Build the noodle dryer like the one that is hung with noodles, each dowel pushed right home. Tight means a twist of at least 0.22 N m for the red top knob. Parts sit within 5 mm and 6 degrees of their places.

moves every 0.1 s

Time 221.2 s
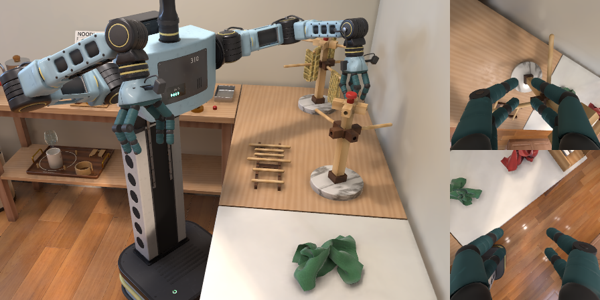C532 R460619444517592465429486431066t519459631i519541631m481541631r481459631e386604479 L607655582508596475531474409019t519517631i519482631m481483631r481517631e560622656

L417504508517494506500
L414513494513495505500
L415522481510498504500
L418529473508501504500
Re500500501 L422536466506506504500e516497475
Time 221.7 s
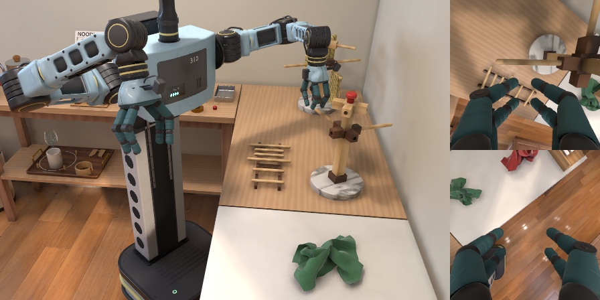C532 R460619444517592465429486431066t519459631i519541631m481541631r481459631e386604479 L574662578505600492536490407019t518517631i519482631m481483631r481517631e559623657

L426541462505509503500
L432547459504514502500
L438552458503517502500
L446560457503522502500
L454565458502524502500
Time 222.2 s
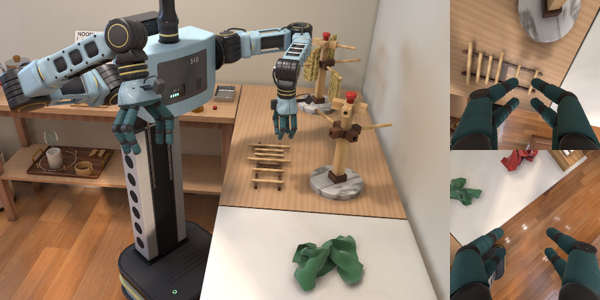C532 R460619444517592465429486431066t519459631i519541631m481541631r481459631e386604479 L548683561501600498514497401019t518517631i519482631m481483631r481517631e569623638

L464570463502525501500e512519438
L474570470501523501500e505522445
L484560481501517500500
L491546491500510500500
L496529498
